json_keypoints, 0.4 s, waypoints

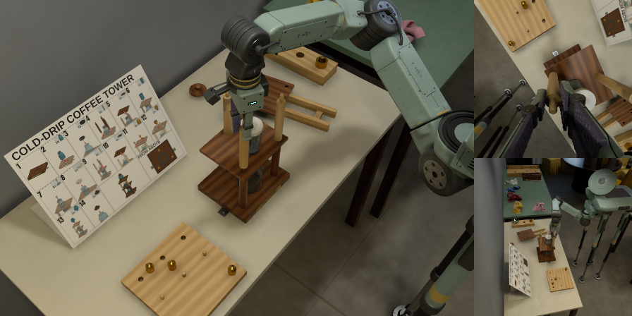R 625 242 333, -1 0 -100, 87 -49 0, 20. Base. Camera 165 818 1156, 40 -48 -78, -77 -64 0
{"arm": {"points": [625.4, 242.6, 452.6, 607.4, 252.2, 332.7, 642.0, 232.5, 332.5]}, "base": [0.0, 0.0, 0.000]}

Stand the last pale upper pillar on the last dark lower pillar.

{"arm": {"points": [626.0, 242.5, 442.9, 612.5, 250.4, 323.0, 638.3, 235.4, 322.8]}, "base": [0.5, 0.2, 0.000]}
